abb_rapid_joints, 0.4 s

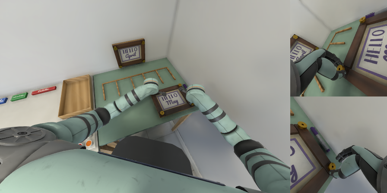R joints 31 30 -37 105 54 -137 140, 469 -220 65, 0 0 -100, 66 -75 0, 36, tips 13 15 105, 18 63 105, 4 64 105. L joints 35 12 -39 93 32 -99 81, 504 46 52, 0 0 -100, -100 -3 0, 17, tips 13 -25 104, 18 -53 104, 3 -56 105. Torso joints 300. Base. Head 12 53. Camera 101 14 615, 52 13 -84, 21 -98 -2
T_ROB_R: MoveAbsJ [31.0,30.4,-37.4,105.5,54.4,-136.5,139.7], vmax, fine, tool0;
T_ROB_R: g_MoveTo 35.6;
T_ROB_R: Set_thumb [12.5,15.2,104.6];
T_ROB_R: Set_index [17.7,63.2,105.2];
T_ROB_R: Set_middle [3.6,63.7,105.1];
T_ROB_L: MoveAbsJ [35.0,12.5,-38.8,92.7,31.7,-99.3,80.9], vmax, fine, tool0;
T_ROB_L: g_MoveTo 17.0;
T_ROB_L: Set_thumb [12.6,-24.7,103.9];
T_ROB_L: Set_index [17.7,-53.0,104.4];
T_ROB_L: Set_middle [2.9,-55.5,105.3];
Set_torso [300.0];
Set_base [0.0,0.0,0.0];
Set_head [12.1,53.4];

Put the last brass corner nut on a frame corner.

T_ROB_R: g_MoveTo 35.5;
T_ROB_R: Set_thumb [12.7,15.4,104.6];
T_ROB_R: Set_index [17.7,62.6,105.1];
T_ROB_R: Set_middle [3.6,63.2,105.0];
T_ROB_L: MoveAbsJ [34.9,12.7,-39.0,92.3,31.4,-98.4,80.7], vmax, fine, tool0;
T_ROB_L: g_MoveTo 2.2;
T_ROB_L: Set_thumb [12.8,-33.8,101.6];
T_ROB_L: Set_index [17.2,-48.8,103.1];
T_ROB_L: Set_middle [3.3,-50.9,103.5];
Set_base [-0.1,0.1,0.0];
